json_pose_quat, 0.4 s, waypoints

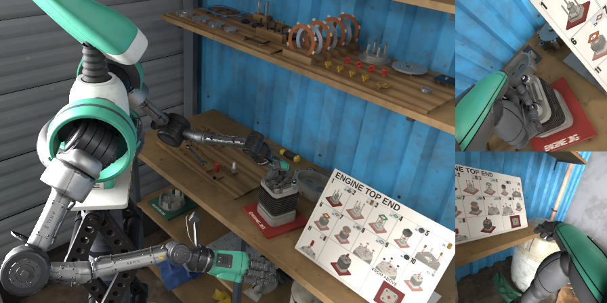R 382 -293 166, 51 29 -81, 84 -38 39, 96, tips 15 -21 118, 21 115 119, 4 116 120, -12 116 116, -28 111 97. L 539 69 168, 0 2 -100, -91 -41 -1, 2, tips 20 -34 106, 18 -58 108, 6 -46 62, -10 -42 56, -22 -41 51. Base. Camera 184 -1098 1038, 13 84 -52, 99 -12 5
{"right": {"position": [0.382, -0.293, 0.166], "rotation": [0.034, 0.772, 0.557, 0.304], "gripper": 0.096, "thumb": [0.015, -0.021, 0.118], "index": [0.021, 0.115, 0.119], "middle": [0.004, 0.116, 0.120], "ring": [-0.012, 0.116, 0.116], "little": [-0.028, 0.111, 0.097]}, "left": {"position": [0.539, 0.069, 0.168], "rotation": [0.009, -0.840, 0.543, 0.003], "gripper": 0.002, "thumb": [0.020, -0.034, 0.106], "index": [0.018, -0.058, 0.108], "middle": [0.006, -0.046, 0.062], "ring": [-0.010, -0.042, 0.056], "little": [-0.022, -0.041, 0.051]}, "base": [0.000, 0.000, 0.000]}

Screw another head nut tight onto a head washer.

{"right": {"position": [0.383, -0.293, 0.165], "rotation": [0.033, 0.772, 0.557, 0.304], "ring": [-0.012, 0.115, 0.117], "little": [-0.028, 0.113, 0.096]}, "left": {"position": [0.539, 0.068, 0.163], "rotation": [0.004, -0.821, 0.571, 0.008], "gripper": 0.000, "thumb": [0.021, -0.054, 0.094], "index": [0.023, -0.038, 0.095], "ring": [-0.010, -0.042, 0.057], "little": [-0.021, -0.041, 0.051]}}
